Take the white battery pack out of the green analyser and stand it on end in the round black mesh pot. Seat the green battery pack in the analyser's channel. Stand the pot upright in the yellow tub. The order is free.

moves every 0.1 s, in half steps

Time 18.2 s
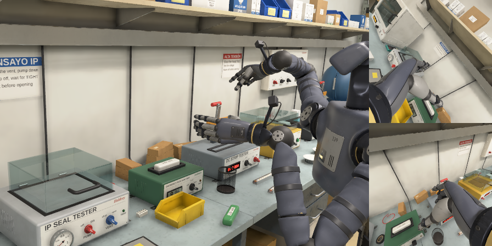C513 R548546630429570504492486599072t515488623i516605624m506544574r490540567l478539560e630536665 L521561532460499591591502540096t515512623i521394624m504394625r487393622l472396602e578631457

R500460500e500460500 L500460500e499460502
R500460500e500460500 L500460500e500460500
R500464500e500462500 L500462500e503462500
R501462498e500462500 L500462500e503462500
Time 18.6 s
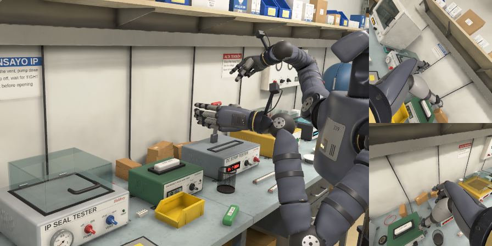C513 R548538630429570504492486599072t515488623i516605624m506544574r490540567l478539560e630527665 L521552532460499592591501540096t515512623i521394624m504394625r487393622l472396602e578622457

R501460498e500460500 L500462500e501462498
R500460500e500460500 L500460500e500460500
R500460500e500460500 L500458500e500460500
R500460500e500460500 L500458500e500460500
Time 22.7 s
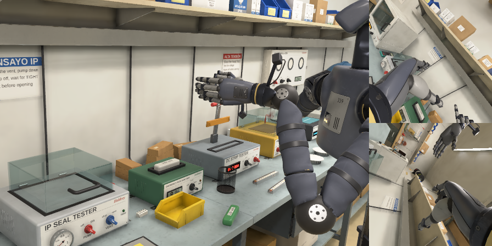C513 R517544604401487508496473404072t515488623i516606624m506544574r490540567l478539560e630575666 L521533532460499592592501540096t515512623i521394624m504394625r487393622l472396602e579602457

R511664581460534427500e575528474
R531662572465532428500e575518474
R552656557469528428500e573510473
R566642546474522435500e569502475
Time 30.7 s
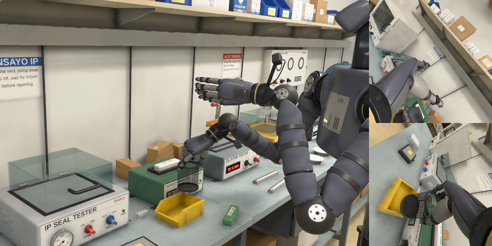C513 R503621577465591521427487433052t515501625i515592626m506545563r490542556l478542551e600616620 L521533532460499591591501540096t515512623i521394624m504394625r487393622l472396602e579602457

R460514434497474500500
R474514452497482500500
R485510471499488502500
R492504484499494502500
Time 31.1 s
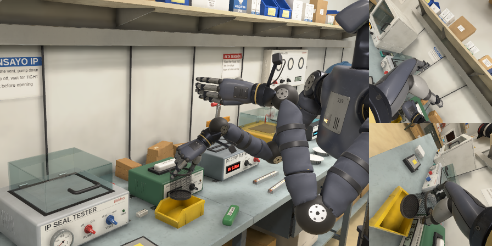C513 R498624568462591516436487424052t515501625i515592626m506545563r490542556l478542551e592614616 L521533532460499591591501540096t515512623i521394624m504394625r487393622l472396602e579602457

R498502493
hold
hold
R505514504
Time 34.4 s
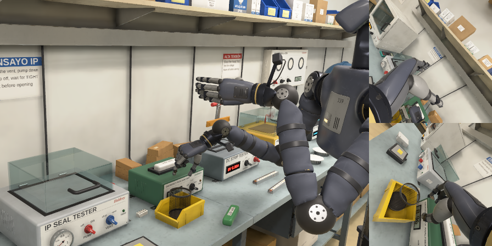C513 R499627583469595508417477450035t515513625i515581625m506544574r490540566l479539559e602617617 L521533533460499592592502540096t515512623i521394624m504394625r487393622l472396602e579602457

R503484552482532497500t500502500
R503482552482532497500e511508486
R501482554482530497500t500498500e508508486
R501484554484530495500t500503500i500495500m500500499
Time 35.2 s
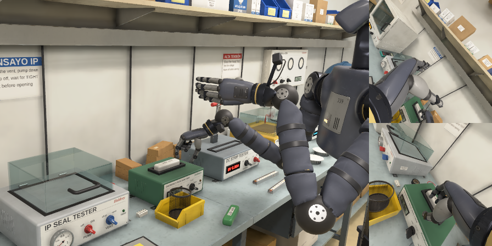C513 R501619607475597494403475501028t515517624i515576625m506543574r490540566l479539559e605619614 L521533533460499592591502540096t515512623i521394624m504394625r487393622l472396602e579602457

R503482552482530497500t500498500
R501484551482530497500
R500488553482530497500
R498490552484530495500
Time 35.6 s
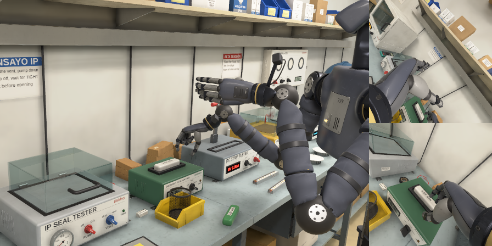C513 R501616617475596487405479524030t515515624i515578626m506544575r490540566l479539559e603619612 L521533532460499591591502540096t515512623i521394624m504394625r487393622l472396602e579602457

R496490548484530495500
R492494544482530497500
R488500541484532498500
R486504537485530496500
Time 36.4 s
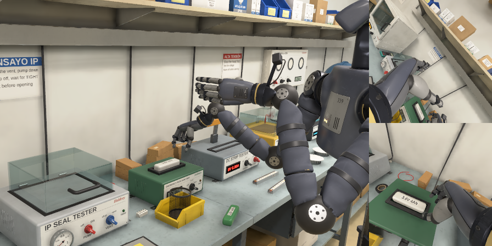C513 R495617632472593475423494564030t515515624i515578626m506544575r490540566l479539559e593617608 L521533532460499591591501540096t515512623i521394624m504394625r487393622l472396602e579602457

R494504505498506499500e501498516
Re503498512
hold
hold
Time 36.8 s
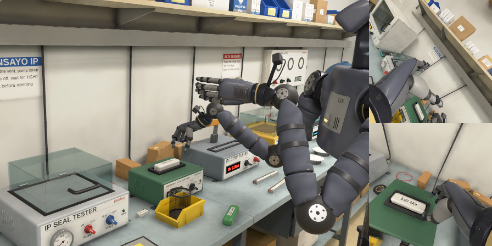C513 R495618633472593475424495565030t515515624i515578626m506544575r490540566l479539559e593616611 L521533533460499591591502540096t515512623i521394624m504394625r487393622l472396602e579602457

hold
R495518496
R489536491499500502500
R486542489
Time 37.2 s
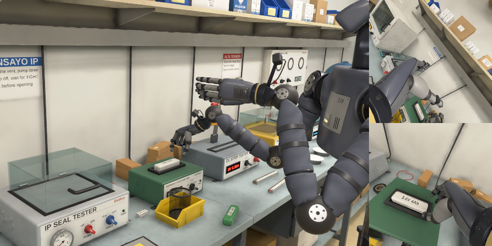C513 R493622632472593475424495565030t515515624i515578626m506544575r490540566l479539559e594617609 L521533532460499591591502540096t515512623i521394624m504394625r487393622l472396602e579602457

R487540490500502500500
R490534490e507504498
R493526492e510502507
R497516498e506500505
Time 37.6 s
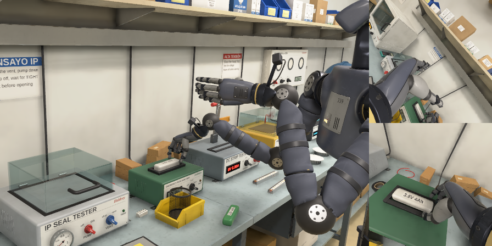C513 R491630630472593475425495566030t515515624i515578626m506544575r490540566l479539559e596618609 L521533532460499591591501540096t515512623i521394624m504394625r487393622l472396602e579602457

R497508498e503500500
R500504497
hold
hold
hold
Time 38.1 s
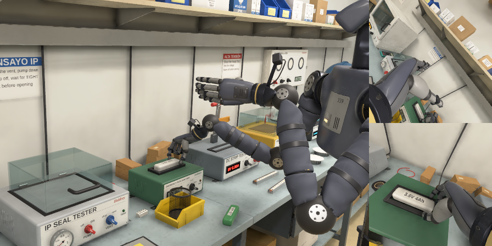C513 R491631630472593475425495566030t515515624i515578626m506544575r490540566l479539559e596618609 L521533532460499591591501540096t515512623i521394624m504394625r487393622l472396602e579602457

Rt500505500i500495500
hold
Rt500505500i500495500
Rt500504500i500494500
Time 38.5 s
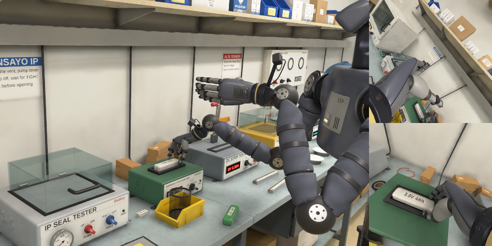C513 R491631630472593475425495566024t515520624i515573626m506544575r490540566l479539559e596618609 L521533533460499591591502540096t515512623i521394624m504394625r487393622l472396602e579602457

Rt500504500i500494500
Ri500494500
Rt500501500i500498499
Rt501507499i501491498m500500498r500500499l500500499
R500500500t501515496i502484495m500500497r500500497l500500497
Rt501520495i502480494m500500497
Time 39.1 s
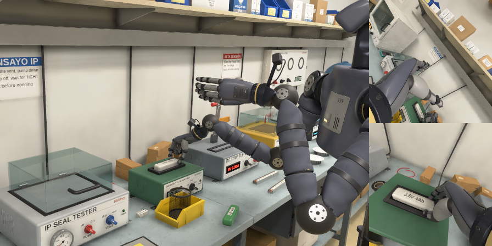C513 R491631630472593475425495566018t515523624i516568625m506544572r490540564l479539558e596618609 L521533533460499591591502540096t515512623i521394624m504394625r487393622l472396602e579602457

R500496500m500500497r500500497
R496476495505500496500t501520495i502480494m500500497r500500497l501501498
R492452491512500491500i503480494m500500497l501501498
R487436485517502485500t502520495m500500497r500500497l501501498
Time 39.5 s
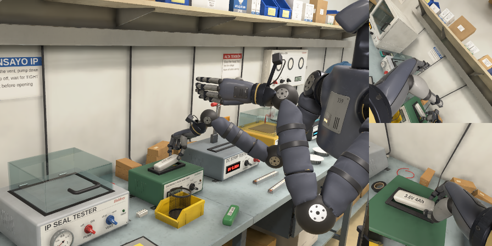C513 R490624629476595480425495566018t514523624i515568625m506544569r491540561l479540555e592616609 L521533533460499591591502540096t515512623i521394624m504394625r487393622l472396602e579602457

R484428478519502482500m500500497r500500497l500500498
R479426471521500483500
R477428467519500485500m500500497r499501498l500500498
R481428465521502483500
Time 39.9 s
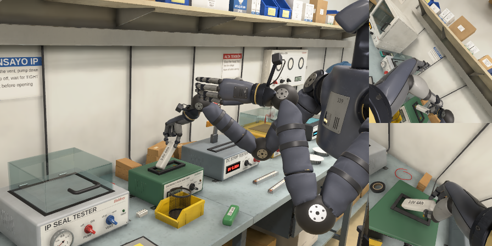C513 R485609623489599496425495566018t514523624i515568625m506544566r490541558l479540553e578609609 L521533533460499591591501540096t515512623i521394624m504394625r487393622l472396602e579602457

R488428463521500483500
R501438456519490485500m500501498r500501499l500501499
R513454450519480489500
R519472449518472493500
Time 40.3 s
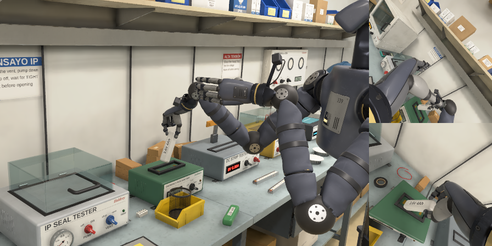C513 R486598613499599511418493557019t515522624i515568625m506545563r490542557l478541552e569602607 L521533532460499591591501540096t515512623i521394624m504394625r487393622l472396602e579602457

R519486449514468498500r500501499l500501499
R516498449513466500500
R515502451511464499500
R515502451510464500500
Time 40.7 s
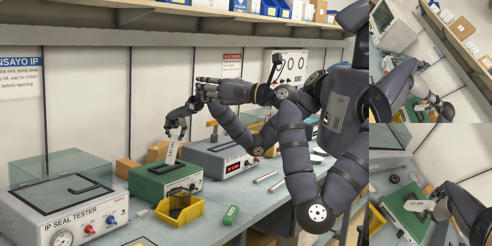C513 R490598603496598520406489532019t515522624i515568625m506545563r490542556l478542551e572604607 L521533533460499592591501540096t515512623i521394624m504394625r487393622l472396602e579602457

R515500451510464500500
R516500449510464500500
R518500451510464500500
R517502452513464500500
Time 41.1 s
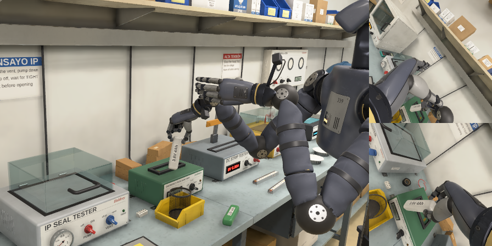C513 R493598592489596527401487504019t515522624i515568625m506545563r490542556l478542551e575607607 L521533532460499592591501540096t515512623i521394624m504394625r487393622l472396602e579602457

R517504452513466500500
R515504451510466500500
R515504451510464500500e506502512
R515504454510464500500
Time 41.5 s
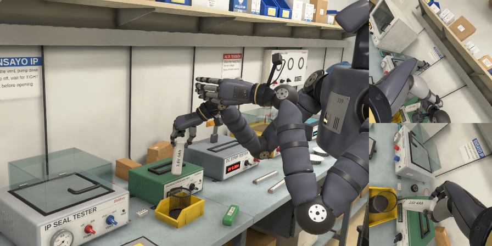C513 R496600581481593532404488476019t515522624i515568625m506545563r490542556l478542551e577608609 L521533532460499591591501540096t515512623i521394624m504394625r487393622l472396602e579602457

R515506454510466500500
R515508454510466500500
R514512455511464499500
R512514459511466499500
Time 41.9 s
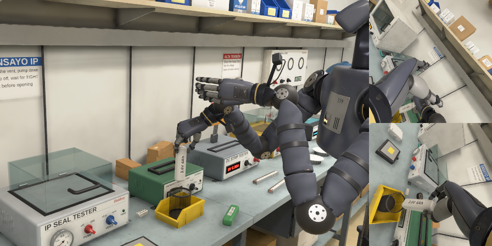C513 R498602572474591533412492453019t515522624i515568625m506545563r490542556l478542551e578608611 L521533533460499591591501540096t515512623i521394624m504394625r487393622l472396602e579602457

R509514462510470500500
R508512470507476500500
R505508481504482501500
R503502490502490501500
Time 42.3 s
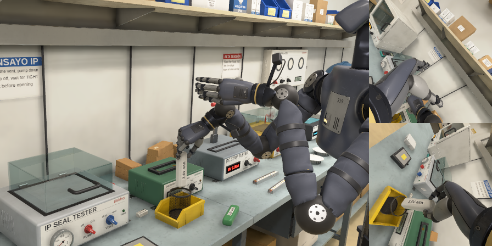C513 R499605566467588533423495437019t516522624i515568625m506545563r490542556l478542551e578608612 L521533532460499591591501540096t515512623i521394624m504394625r487393622l472396602e579602457

R502500494500496500500t499521495i503481495
R502498497500498500500
hold
hold
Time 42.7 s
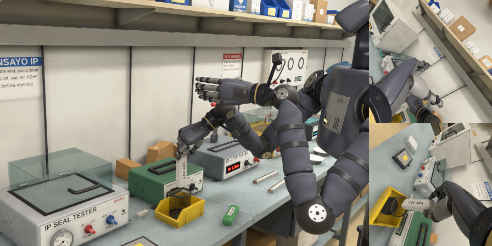C513 R499605565466588533424495435018t514523624i515568626m506545563r490542556l478542551e579608612 L521533532460499591591501540096t515512623i521394624m504394625r487393622l472396602e579602457

hold
hold
hold
hold
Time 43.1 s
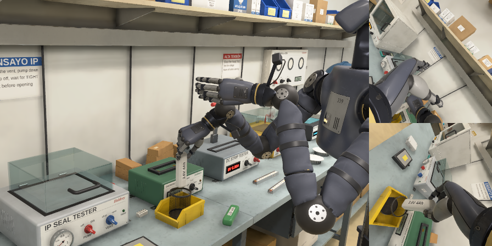C513 R499605565467588533424495435018t514523624i515568626m506545563r490542556l478542551e579608612 L521533533460499591591501540096t515512623i521394624m504394625r487393622l472396602e579602457

hold
R503514500504500501500
R502536501509500502500
R502552501509500502500
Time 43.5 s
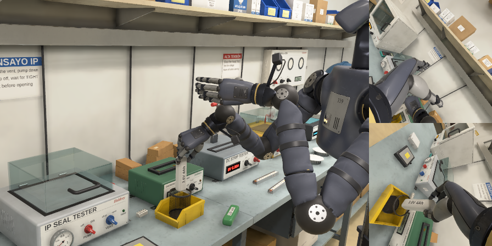C513 R499611566466587536424497435018t514523624i515568626m506545563r490542556l478542551e580609612 L521533532460499591591501540096t515512623i521394624m504394625r487393622l472396602e579602457

R502560501506500502500
R503568500504500501500
R503570500
R503560500
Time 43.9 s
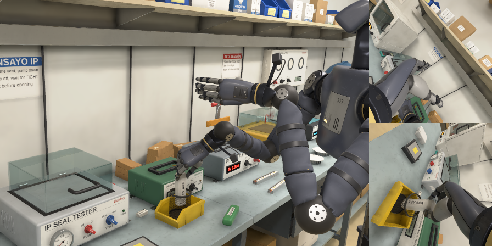C513 R499626566466586538424499435018t514523624i515568626m506545563r490542556l478542551e587612614 L521533533460499591591501540096t515512623i521394624m504394625r487393622l472396602e579602457

R501548498
R501534498
R503524500
R500512500
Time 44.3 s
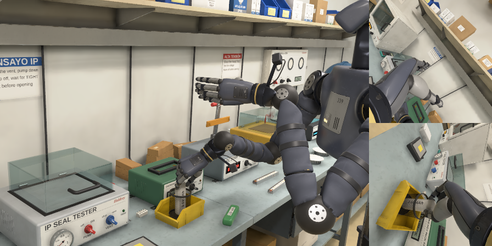C513 R499634566466586538424499435018t514523624i515568626m506545563r490542556l478542551e590614614 L521533532460499591591501540096t515512623i521394624m504394625r487393622l472396602e579602457

R500506500
R503502500
hold
Rt501519495i503480494
hold
R500500500t501515497i502485496
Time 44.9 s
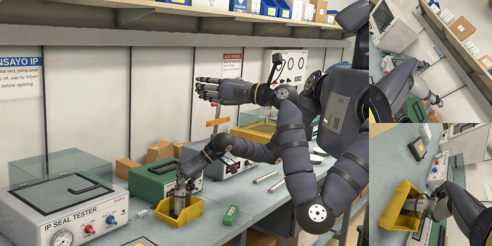C513 R499635566466586538424498435019t514523624i515568626m506545563r490542556l478542551e591614614 L521533532460499591591501540096t515512623i521394624m504394625r487393622l472396602e579602457

Rt500505499i501495499
Rt500499500i500501500
Rt500498500i500502500
Rt500497500i500503500
Rt500496500i500504500
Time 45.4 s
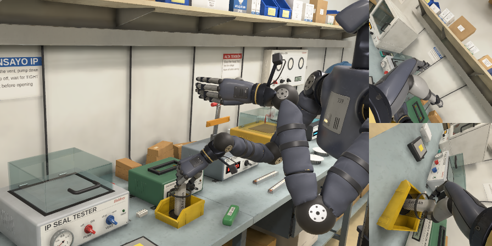C513 R499634566466586538424498435023t515520624i515571626m506545563r490542556l478542551e591614614 L521533532460499591591502540096t515512623i521394624m504394625r487393622l472396602e579602457

Rt500495500i500506500m500499505r500500503l501498502
Rt500497500m500498507r500499504l500499503
Rt500499500m500498508r500498507l501498506
Rm500500506r500500504l500499503
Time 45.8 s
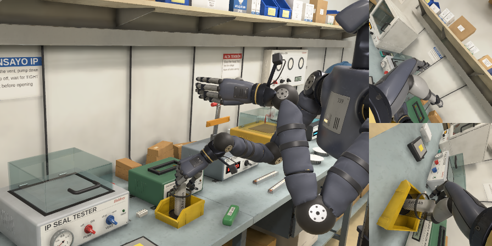C513 R499634566466586538424499435028t514516624i515576626m506543570r490541560l478540554e591614614 L521533532460499591591502540096t515512623i521394624m504394625r487393622l472396602e579602457

R500496500t500499500i500502500m500501504r500500504
R500480500r500500502l500500502
R504460501497502500500
R519446505493508500500m500500501r500500502
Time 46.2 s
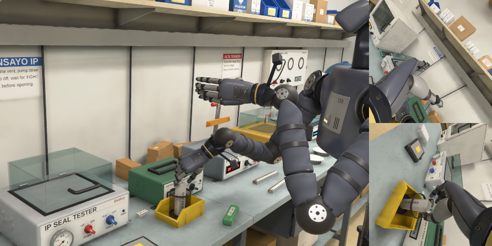C513 R500630566466586538424498436030t514516624i515578626m506544574r490541564l478540557e590614614 L521533532460499591591501540096t515512623i521394624m504394625r487393622l472396602e579602457

R534446508487516497500t501500500r500500502l500500502
R546468512480520497500r500499501
R553492516477524497500t500497500i500503500r500499501
R558506517475526496500t500497500l501499501
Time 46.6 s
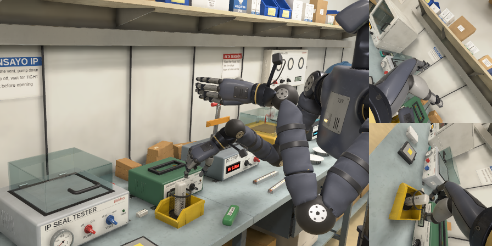C513 R511623568473592528414490451032t515514624i515580626m506544574r490540566l478540559e596616614 L521533532460499592592502540096t515512623i521394624m504394625r487393622l472396602e579602457

R556512515475526496500
R556514515478524496500
R556516515478524496500
R555518514475526496500
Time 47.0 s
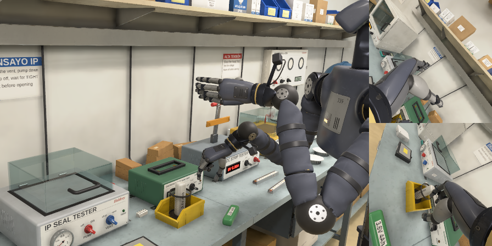C513 R524627571480597514406485470034t515513624i515581626m506544574r490540566l479539560e611620614 L521533532460499592592502540096t515512623i521394624m504394625r487393622l472396602e579602457

R555518514475526496500
R555520514475524496500
R553520516477524497500
R550522513477526497500
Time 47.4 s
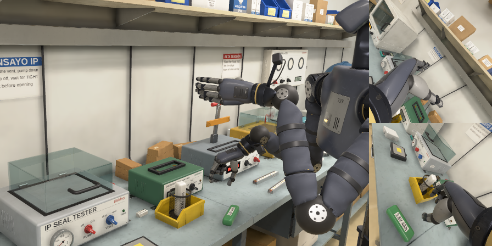C513 R536631574483599499402483492034t515513624i515581626m506544574r490540566l479539560e629621612 L521533533460499592592502540096t515512623i521394624m504394625r487393622l472396602e579602457

R547526511475526496500
R541530509476524495500
R536530505477524497500e562486495
R529534502477526497500e552484507
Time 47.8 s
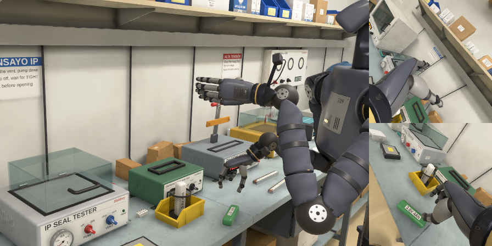C513 R545637575484597483402487514035t515513624i515581626m506544574r490540566l479539560e646619609 L521533532460499592591502540096t515512623i521394624m504394625r487393622l472396602e579602457

R524538501477524497500e543484510
R515540497477522497500e531486509
R508538493480520497500e519490505
R503532492485516496500e509496502
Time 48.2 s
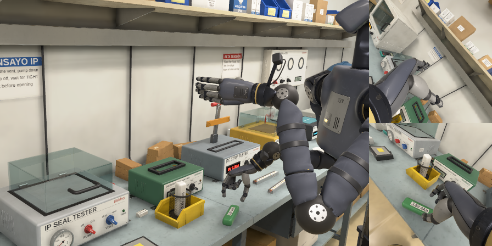C513 R548646574483594470406493532035t515513624i515581626m506544574r490540566l479539560e653616611 L521533533460499592591502540096t515512623i521394624m504394625r487393622l472396602e579602457

R500522493490510497500e503500502
R498512496494506501500e502500501
R498508499497504500500e501500498
Re500500497
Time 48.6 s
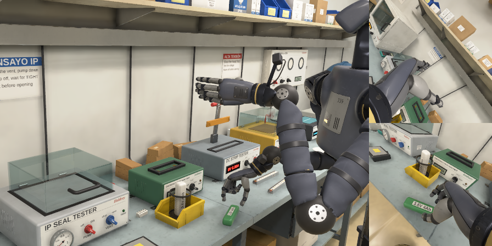C513 R548649573482593467407495536035t515513624i515581626m506544574r490540566l479539560e653616611 L521533532460499591591502540096t515512623i521394624m504394625r487393622l472396602e579602457

hold
hold
R498518493t500502500i500499500
R494534488500498500500t501506500i501495500m500500499r500500499l500500499
R493538487t500501500i501500500m499500500r499500500e490504500
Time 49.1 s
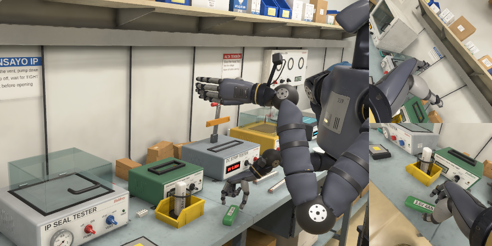C513 R547651572482593467407495536034t515514624i515581626m506544574r490540566l479539560e653617610 L521533533460499591591502540096t515512623i521394624m504394625r487393622l472396602e579602457

R494532488i500499500l500501500e489504504
R496522492i500501500m500500501e491502505
R498512496t500499500e493500510
Rr501500500e497500508
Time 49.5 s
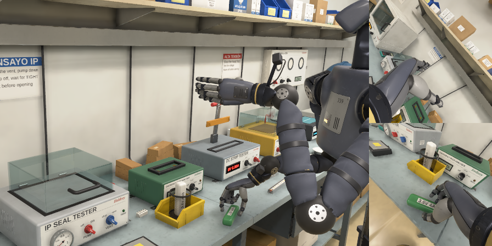C513 R546658569482593467407495536032t515514624i515579626m506544575r489540566l479540560e651617611 L521533532460499591591502540096t515512623i521394624m504394625r487393622l472396602e579602457

R500500500
Rl500499500
hold
Rt500504500i500496500
Rt500505500i500495500
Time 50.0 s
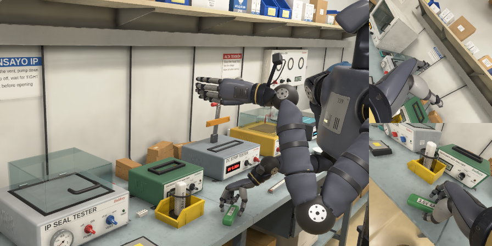C513 R546658569482593467407495536030t515516625i515577626m506544575r491540566l478539560e651617611 L521533532460499591591502540096t515512623i521394624m504394625r487393622l472396602e579602457

Rt500505500i500494500
Rt500505500i500494500
Rt500504500i500494500
Rt500504500i500494500
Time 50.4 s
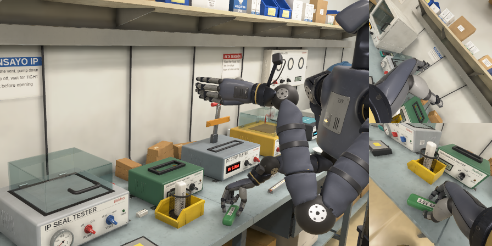C513 R546658569482593467407495536022t515520625i515570626m506544575r491540566l478539560e651617611 L521533532460499591591502540096t515512623i521394624m504394625r487393622l472396602e579602457

Rt500499500i500494500
Ri500496500
Rt501508498i501492498m500500499r500500499l500501499
Rt501517496i502485495m500500497r500500497l501500497
R500496500t502522495i503480493
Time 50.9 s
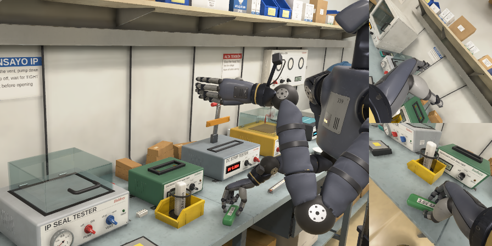C513 R546658569482593467407495536019t515521624i516567626m506544574r491540565l479539559e651617611 L521533533460499591591501540096t515512623i521394624m504394625r487393622l472396602e579602457

R500478500500502500500t501521495m500500497r500500497l501501497
R495456504499504502500m500500497r500500497l501501497
R481436515499508502500i502480494m500500497
R465424529500510500500t503521495m500500497r499500497l500500498
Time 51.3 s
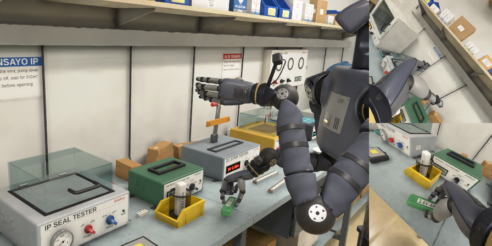C513 R543647572480592467408495540019t514522624i515567625m506544569r491540561l480540555e649618611 L521533532460499591591502540096t515512623i521394624m504394625r487393622l472396602e579602457

R448430541500510500500
R435444551500510500500m500500497r500500497l500500498e427512520
R431450558500510500500e420508522
R431452558500510500500e421504518
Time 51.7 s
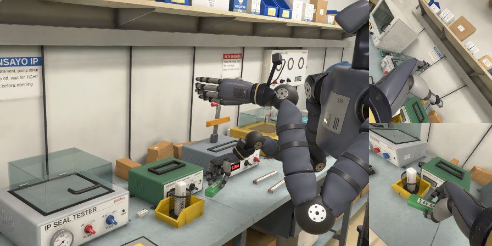C513 R529635583478592469412495547019t514522624i515567625m507544566r491540558l479540553e634621614 L521533533460499591591501540096t515512623i521394624m504394625r487393622l472396602e579602457

R432452556500510500500m500500497r500501499l500501499e422500516
R432452556502510501500e421496515
R431454558502510501500e421492515
R429456556500512500500m500501499r499501499l500501499e422488516
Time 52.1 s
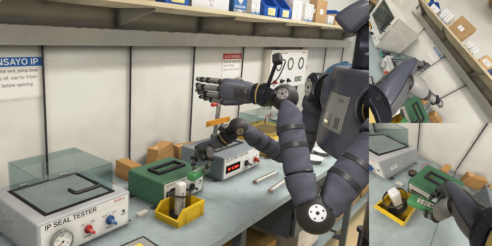C513 R513626596476593471416495553019t515522624i515567625m507544564r491541557l479541552e617620617 L521533532460499591591501540096t515512623i521394624m504394625r487393622l472396602e579602457

R428460558500512500500
R428464561500510500500
R428474561502510501500r500502499
R427488562502510501500
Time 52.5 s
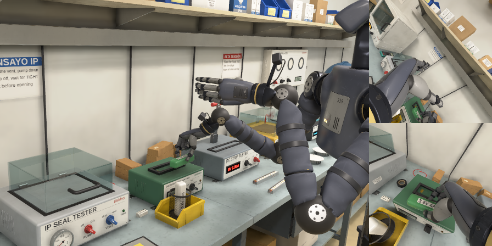C513 R498620608474593473420495559019t515522624i515567625m507545563r490541557l478542551e601616620 L521533533460499591591501540096t515512623i521394624m504394625r487393622l472396602e579602457

R432504556500510500500
R441516551502510501500
R458518536502508501500
R475514523
